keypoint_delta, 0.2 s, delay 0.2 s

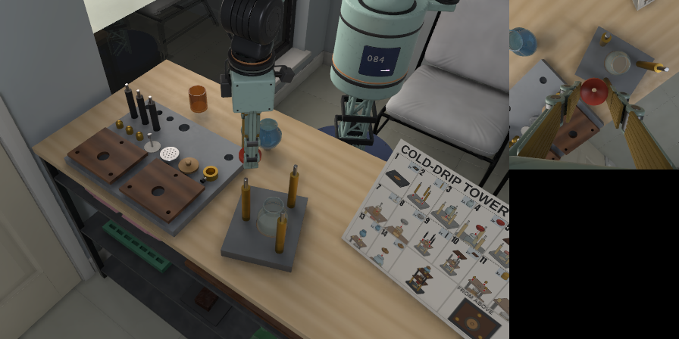R -4 715 710, -1 100 1, 9 1 -100, 52. Base. Camera 1774, 1 74 67, 100 -1 0

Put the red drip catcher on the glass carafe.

R549558447503501487501500509 B500500500
